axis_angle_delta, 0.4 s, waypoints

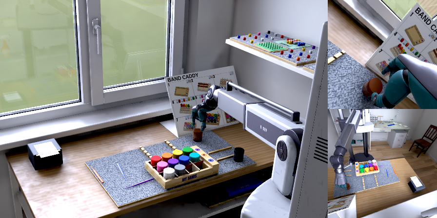R 784 -396 89, 0 1 -100, 97 -26 0, 31, tips 15 13 122, 15 82 123, 6 36 86, -8 31 78, -18 32 70. Base. Camera -386 1012 1000, 64 -65 -41, -70 -71 3

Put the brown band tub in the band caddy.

position: -0.1 -0.2 -1.4; rotation: -0.29 -0.64 -0.71 0.2; gripper: 3.1; thumb: 0.0 0.1 0.0; index: 0.0 -0.2 0.0; middle: 0.0 0.0 0.0; ring: 0.0 0.0 0.0; little: 0.1 0.0 0.0
base: 0.0 0.0 0.0
